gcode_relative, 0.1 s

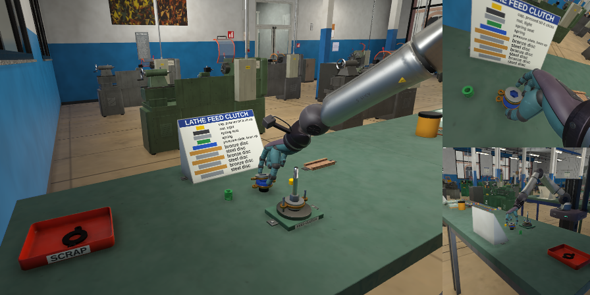R 640 -117 50, 14 29 -94, 93 -37 3, 40, tips 15 9 124, 15 84 125, 6 43 74, -10 40 66, -22 39 60. Base. Camera 73 385 395, 80 -50 -32, -54 -84 -3

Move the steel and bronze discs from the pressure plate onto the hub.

G91 G1 X0.7 Y-0.3 Z-0.1 A0.6 B1.2 C-0.2 S39.6
